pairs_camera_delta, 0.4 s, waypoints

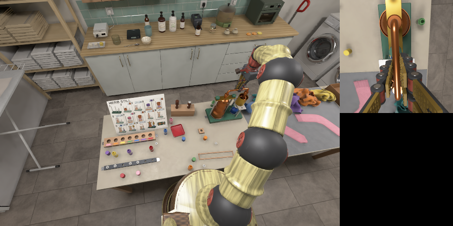R 483 -169 997, 0 54 84, -15 -83 53, 11. Base. Camera 1895, 0 -53 -85

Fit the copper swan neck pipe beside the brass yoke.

position x=-1 y=+3 z=+5 rotation rx=+0.0 ry=-0.1 rz=+0.0 grip=-11 | base forward=+0 left=+0 turn_left=+0.0
